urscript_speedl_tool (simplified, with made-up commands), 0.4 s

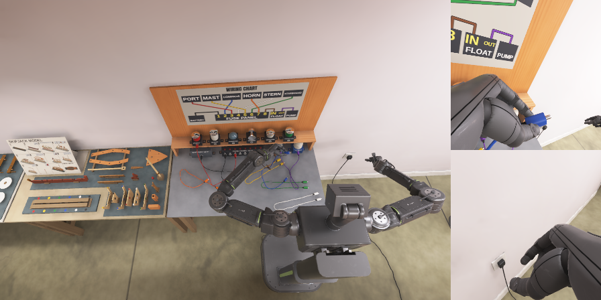R 855 1441 726, -33 81 48, 91 14 39, 12, tips 13 22 105, 13 57 106, 5 36 62, -9 33 56, -18 33 50. L 263 1185 654, 88 45 -14, -15 0 -99, 3, tips 12 -27 104, 13 -48 105, 6 -37 52, -9 -36 47, -18 -35 43. Base. Camera 1538, -6 87 50, 100 6 0

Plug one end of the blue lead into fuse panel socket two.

right: speedl(in_tool([0.000, 0.000, 0.000, 0.00, 0.00, 0.00]), a=5)
right: rq_move(218)
right: set_thumb([0.000, 0.000, 0.000])
right: set_index([0.000, 0.000, 0.000])
right: set_middle([0.000, 0.000, 0.000])
right: set_ring([0.000, 0.000, 0.000])
right: set_little([0.000, 0.000, 0.000])
left: speedl(in_tool([0.243, 0.011, -0.111, -0.01, 0.16, 0.02]), a=5)
left: rq_move(255)
left: set_thumb([0.000, 0.000, 0.000])
left: set_index([0.000, 0.000, 0.000])
left: set_middle([0.000, 0.000, 0.000])
left: set_ring([0.000, 0.000, 0.000])
left: set_little([0.000, 0.000, 0.000])
set_base([0.000, 0.000, 0.000])
